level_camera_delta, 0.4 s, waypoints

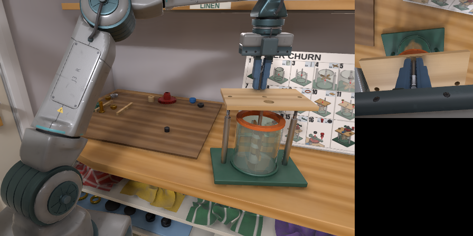R 207 171 581, 1 100 -1, 100 -1 -6, 8. Base. Camera 390, 0 42 91, 100 0 0

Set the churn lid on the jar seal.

R498518500500499501492 B500500500
